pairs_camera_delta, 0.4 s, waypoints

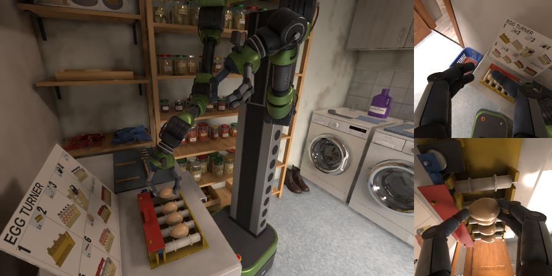R -151 195 730, 8 99 15, 92 -13 38, 48, tips 0 -33 145, 12 34 146, -12 30 147. L 39 -95 473, -45 86 -25, -79 -25 56, 29, tips 0 24 146, 12 -23 146, -12 -23 147. Base. Camera 1388, 2 -93 -37

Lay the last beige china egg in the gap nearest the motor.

R: position x=-1 y=+8 z=+3 grip=-15 thumb thumb_x=+0 thumb_y=+9 thumb_z=-2 index index_x=+0 index_y=-7 index_z=-1 middle middle_x=+0 middle_y=-7 middle_z=-2 | L: position x=+0 y=+0 z=+0 rotation rx=+0.0 ry=+0.0 rz=+0.0 grip=+1 thumb thumb_x=+0 thumb_y=+0 thumb_z=+0 index index_x=+0 index_y=+0 index_z=+0 middle middle_x=+0 middle_y=+1 middle_z=+0 | base forward=+0 left=+0 turn_left=+0.0
